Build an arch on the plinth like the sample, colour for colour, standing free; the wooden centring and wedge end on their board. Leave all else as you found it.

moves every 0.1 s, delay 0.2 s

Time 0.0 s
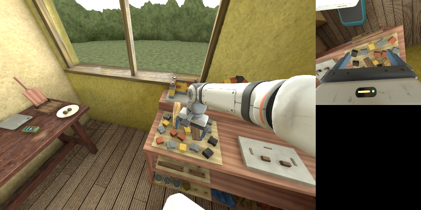C540 R537613331500600500415500552110e548519246 E532539

hold
B504500502
B513500506
B525500512
B535501520
B542501526
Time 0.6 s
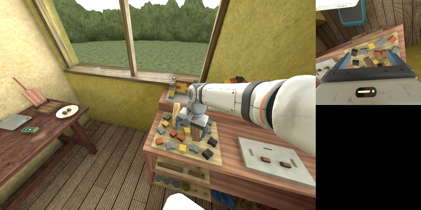C540 R537613331500600501415500552110e548519246 E532539

B544501529
B542501528
B534502526
R499500499 B524502520
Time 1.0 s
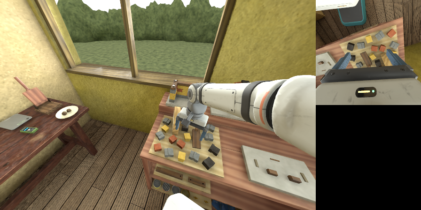C540 R537614331500600500415500552110e548519246 E532539

hold
hold
R499499498
hold
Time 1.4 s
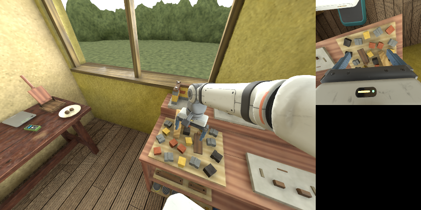C540 R536614331500600500415500552110e548519246 E532539

hold
hold
B500500500
E490500
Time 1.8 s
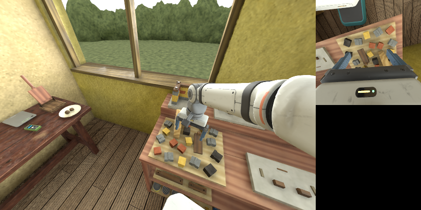C540 R537614331500600500415500552110e548519246 E532539

E465500
E435500
E413500
E413500
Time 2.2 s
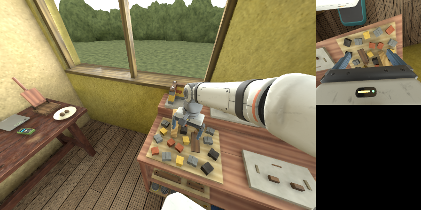C540 R530614333500600500412500547110e547519249 E528539

E436500
hold
hold
hold
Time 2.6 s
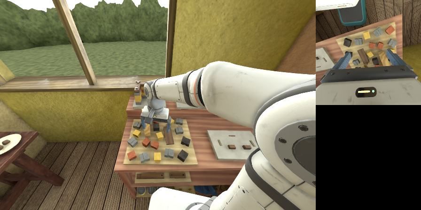C540 R495614337500600500401500516110e538519263 E509539

hold
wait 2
R503500506
R506501513500499500500
R510507525500497500500
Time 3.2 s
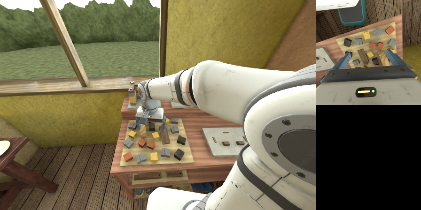C540 R491614337500600500401500513110e536519264 E508539

R514514535500496500500
R516523542500495500500
R515529545500494500460
R514534545500494500460
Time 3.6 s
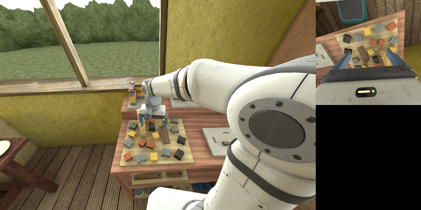C540 R496617348500600500400500509110e533520275 E508539

R513536544501494500460
R513537544501494500460
R513537543501494500460
R513537543501494500460
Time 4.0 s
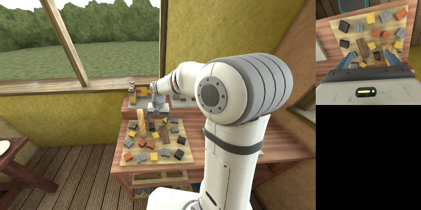C540 R501629364500600500400500502094e530525288 E508539

R512537543501494500464
R512538542501494499500
R511539541501494499500
R510539535501494500500
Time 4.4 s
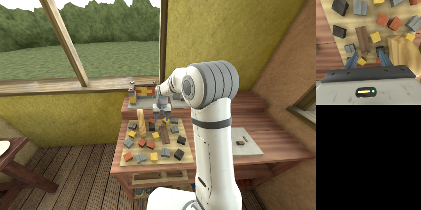C540 R506646383500600500400500492053e527536312 E508539

R508538526501495500500
R504529515
R501519507500499500500
R500509502500499500500
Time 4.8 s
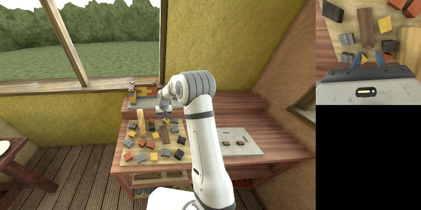C540 R510661396500600500401500485040e526547325 E508539

hold
hold
hold
hold
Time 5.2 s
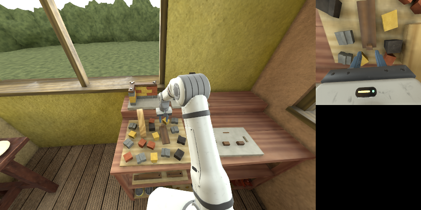C540 R510665397500600500401500484040e526549326 E508539

R500504499
R499509498501500500500
R498517498
R498523498
R499524498
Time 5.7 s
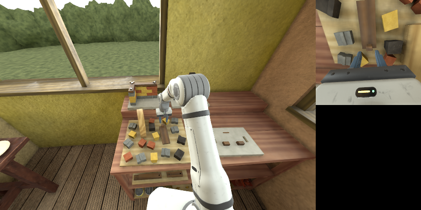C540 R510666397500600501401500484040e526549327 E508539

R500520499
R500514499
R500509500501500500460
R500506500
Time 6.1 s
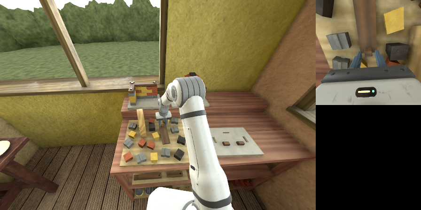C540 R509676396500600501401500484040e525554331 E508539

R500503500
hold
hold
hold
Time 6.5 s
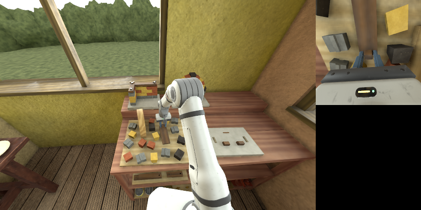C540 R509678396500600502401501484025e525554331 E508539

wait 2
R500493500
R500485500
R500475500
R501468499499501500500
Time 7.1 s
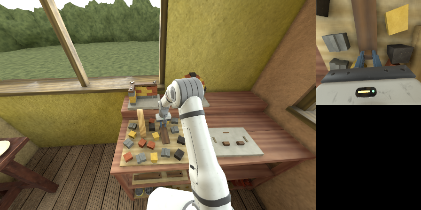C540 R509677396500600502401501484022e525553330 E508539

R503463499499504500500
R507464496500509501500
R517470492500517501500
R527478488500523500500
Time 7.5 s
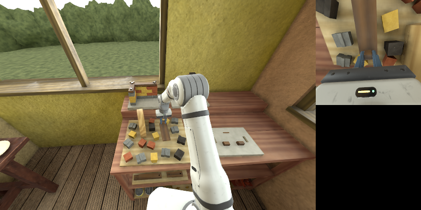C540 R510666396500600501401500486022e526548326 E508539

R533486486499526500500
R535492485499526500500
R536496484499526500500
R537499484500526500500
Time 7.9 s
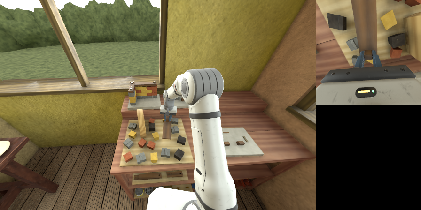C540 R521656391500600501402499519022e533540318 E508539

R537499484500527500500
R537500484500527500500
R536499484499526500500
R536500484499526500500
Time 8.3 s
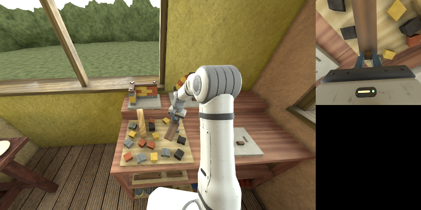C540 R536656385500600502416499554022e540536313 E508539

R537499484500526500500
R537499484500526500500
R537499483500526500500
R536499484499526500500
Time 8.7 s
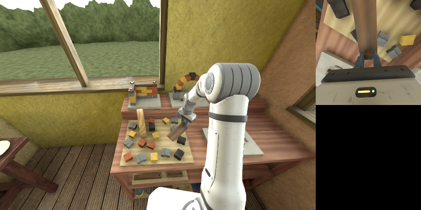C540 R549656380500600501437499577022e545535310 E508539

R536499484500526500500
R536500484500526500500
R537500484500526500500
R537499484499526500500
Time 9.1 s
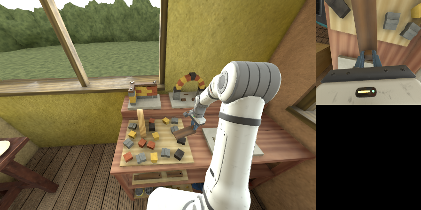C540 R565656372500600501473499596022e553532306 E508539

R536499484499526500500
R536499484500527500500
R536499484500527500500
R537499484500526500500
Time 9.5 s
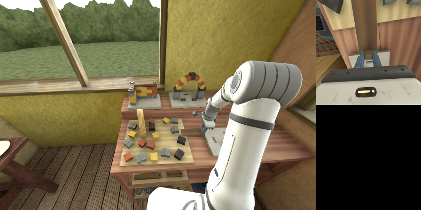C540 R580656366500600501510499600022e559532303 E508539

R537500484500526500500
R536500484500526500500
R536500484500526500500
R536499485500526500500
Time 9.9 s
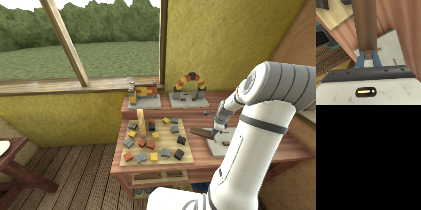C540 R593656360500600501541499591022e564532301 E508539

R537499484500526500500
R537499484500526500500
R536499484500526500500
R536500484500526500500
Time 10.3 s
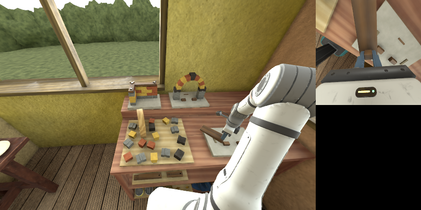C540 R610656353500600501575499567022e572533298 E508539

R536501484500526500500
R537503485500526500500
R535508487500526500500
R532513490500525500500
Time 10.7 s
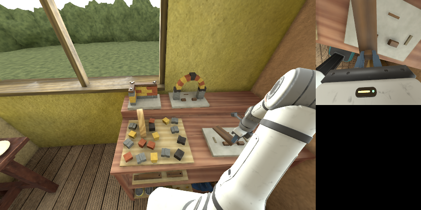C540 R622656348500600501592499539022e578534296 E508539

R522515494500518500500
R511514499500511500500
R503509501
R501504501500502500500
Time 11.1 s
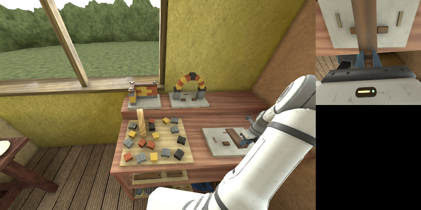C540 R635660344500600501600500507022e586538297 E508539

R500500500
hold
hold
hold
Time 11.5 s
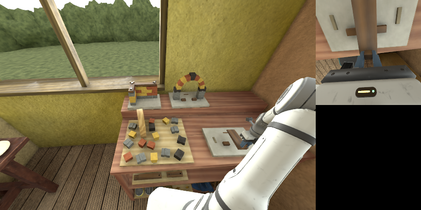C540 R636663344500600501600500503022e587540298 E508539

hold
R499504501
R499509503
R498515504499499499500
R498517504
R498517502
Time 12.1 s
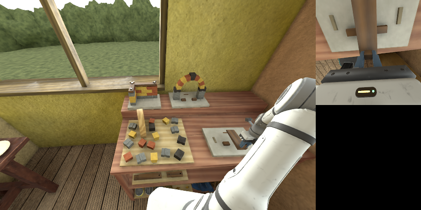C540 R636665344500600501600500503022e588541299 E508539

R499517500
R500514500
R500510501
R500506502
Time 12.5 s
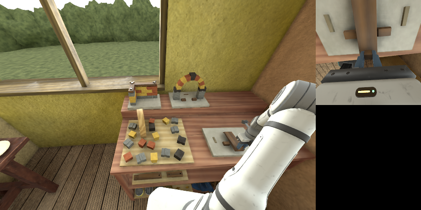C540 R635673346501600500600499504022e591545303 E508539

R500503504
hold
hold
hold
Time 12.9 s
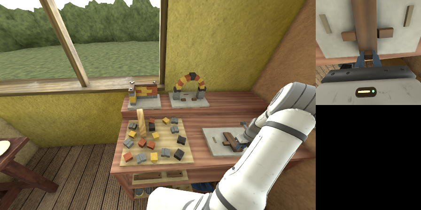C540 R635675346501600500600499504022e592546304 E508539

R500500500500500500517
hold
hold
hold
hold
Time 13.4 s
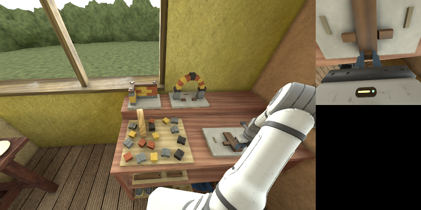C540 R635675347501600499600499504030e592546304 E508539

hold
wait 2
R500493500
R499485500
R497473500500497500500
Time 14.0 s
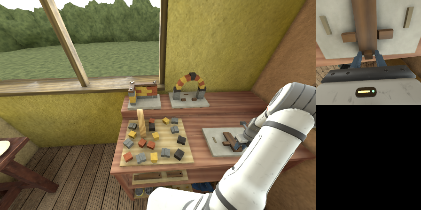C540 R635675347501600500600499504039e592546304 E508539

R493465502500492500500
R481464506499484500500
R469469509499478500521
R459477511498475500500
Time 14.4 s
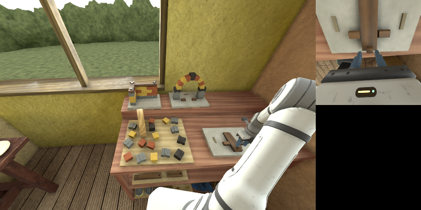C540 R632662348501600499599499514039e585540300 E508539

R456484512498475501500
R455488513498474501500
R454490513499474501500
R453490513499474501500
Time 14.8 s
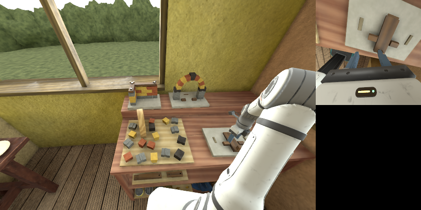C540 R615655352501600497588500548060e573534299 E508539

R453490513498475501500
R454490514498475501500
R454491514499474502500
R454490513499474502500
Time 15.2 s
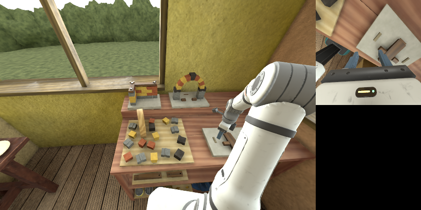C540 R598651357502600496569502573060e566531299 E508539

R454490512498475502500
R454490513498475502500
R454491514499474502500
R454491514499474502500
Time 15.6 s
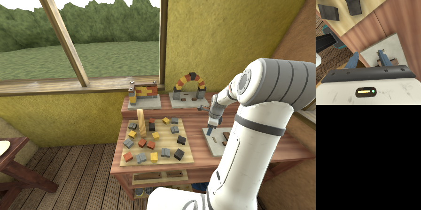C540 R580647362502600494538505592060e557529299 E508539

R454490513498475502500
R454490513498475502500
R454491513498475502500
R454491513499474502500
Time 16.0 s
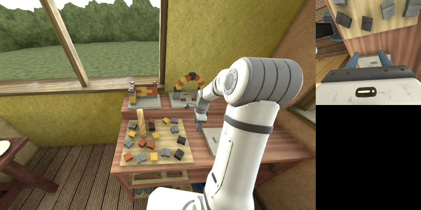C540 R559643368502600492499508600060e548529300 E508539

R454491513498474503500
R454490513498475503500
R454490513498475503500
R454490513499475503500
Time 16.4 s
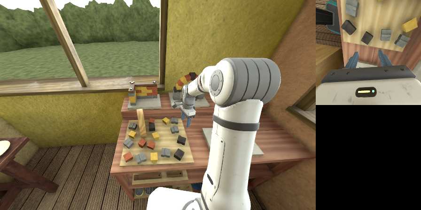C540 R542640373503600491467510594060e542529301 E508539

R454491513498475503500
R454491513498475503500
R454491514498474503500
R454490513498474503500
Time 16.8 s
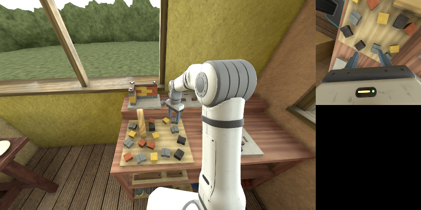C540 R524636378503599489437510577060e535531305 E508539

R454490513498475503500
R454491513498475503500
R454491513498475504500
R454491513498475504500
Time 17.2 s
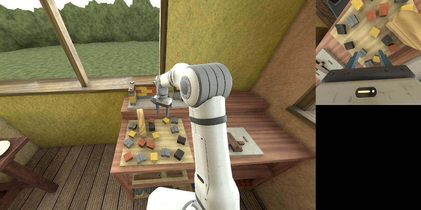C540 R503631384504599487411509545060e525536311 E508539

R454491513498475504500
R453491513498475504500
R454493513498475504500
R456500512499475504500
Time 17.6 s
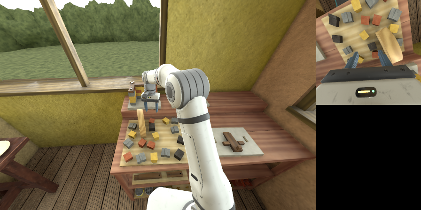C540 R486628389504599486401506515060e519541315 E508539

R461507511499477503500
R473511507499484502500
R487512504499491502500
R497509501
